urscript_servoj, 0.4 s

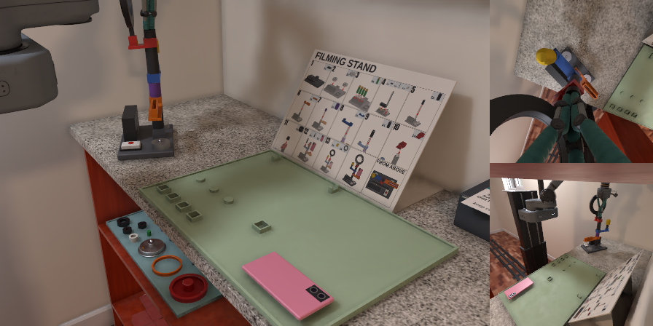R joints -11 -33 33 84 -16 76 136, 483 326 1216, -7 5 -100, 90 -42 -8, 2. Torso joints 980. Camera -2 -810 1386, 52 74 -43, 82 -57 -1
servoj([-0.1914, -0.5783, 0.5674, 1.4680, -0.2800, 1.3286, 2.3657])
rq_move(251)
set_torso([0.980])

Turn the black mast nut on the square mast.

servoj([-0.1439, -0.6294, 0.6316, 1.4353, -0.2585, 1.3188, 2.3629])
rq_move(254)
set_torso([0.979])
